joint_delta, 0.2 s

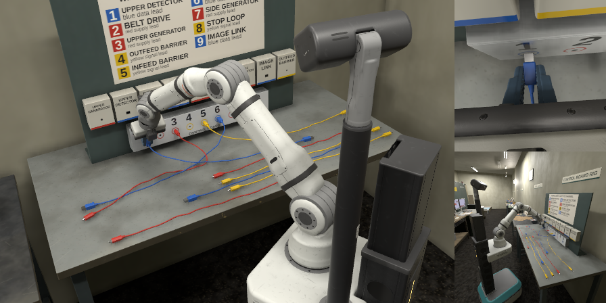R joints 4 40 82 -22 32 39, 778 -89 73, 44 -23 -87, -45 -89 0, 15. Torso joints 428. Base. Camera -336 871 936, 52 -66 -54, -81 -59 -6

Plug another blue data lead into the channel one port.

R502508486505505493485 B500500500
